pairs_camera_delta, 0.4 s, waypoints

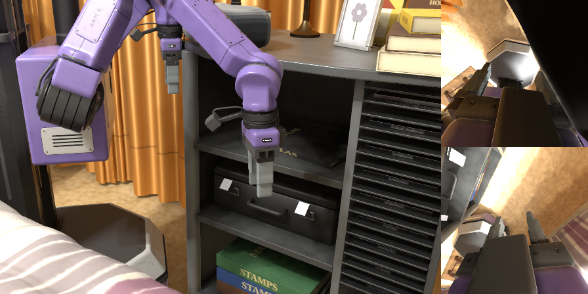R 78 73 872, 4 94 35, 19 33 -92, 49. L -129 -167 1177, -1 93 37, 17 37 -91, 94. Camera 964, 1 -93 -37

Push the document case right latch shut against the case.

R: position x=+20 y=+50 z=+39 rotation rx=-7.2 ry=+6.0 rz=-20.3 grip=-49 | L: position x=+0 y=+0 z=+0
